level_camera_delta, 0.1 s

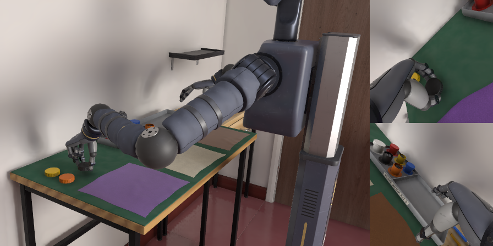R 62 419 1584, -29 96 2, -95 -29 7, 96, tips 15 -12 123, 21 106 124, 4 106 125, -13 107 122, -28 104 102. L -301 506 1066, 1 100 1, 78 0 -62, 37, tips 15 -20 124, 25 -71 125, 7 -73 125, -10 -42 57, -22 -42 51. Base. Camera 541, 2 31 95, 100 -5 0

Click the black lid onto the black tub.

R500500500t500500500 L505479511500500500485t504462486i497522494m499520493r500500500l501501501 B500500500
